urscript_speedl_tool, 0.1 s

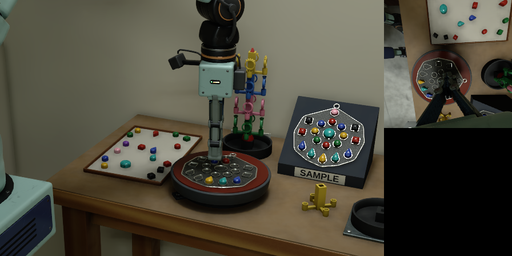R 53 505 1120, 0 100 0, 13 0 99, 0. Base. Camera 575, 1 38 93, 100 -2 0

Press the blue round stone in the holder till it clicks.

speedl(in_tool([0.080, 0.032, -0.062, 0.00, 0.00, 0.00]), a=5)
rq_move(227)
set_base([0.000, 0.000, 0.00])
